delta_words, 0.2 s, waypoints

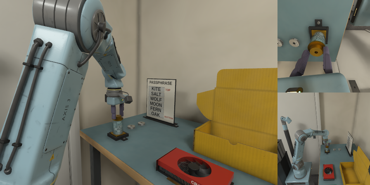R -103 177 586, 0 100 0, -54 0 -84, 40. Base. Camera 1125, 0 12 99, 100 -1 0

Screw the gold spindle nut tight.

R right 9 down 1 near 3 ccw 25 B500499500
